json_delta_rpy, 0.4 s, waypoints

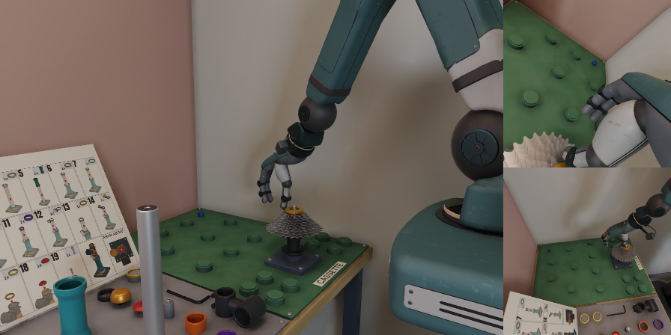R 501 -137 136, 0 0 -100, 94 -33 0, 49, tips 17 18 124, 21 82 125, 4 82 125. Base. Camera 4 632 405, 58 -79 -20, -81 -59 -1

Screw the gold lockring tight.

{"arm": {"position": {"x": -14.3, "y": -22.8, "z": 0.0}, "rotation": {"roll": -0.1, "pitch": -0.1, "yaw": -3.1}, "grip": 0.56, "thumb": {"thumb_x": -1.6, "thumb_y": -5.6, "thumb_z": 0.4}, "index": {"index_x": -0.1, "index_y": 0.6, "index_z": 0.0}, "middle": {"middle_x": 0.0, "middle_y": -0.2, "middle_z": 0.0}}, "base": {"forward": 0.7, "left": 0.0, "turn_left": 0.0}}
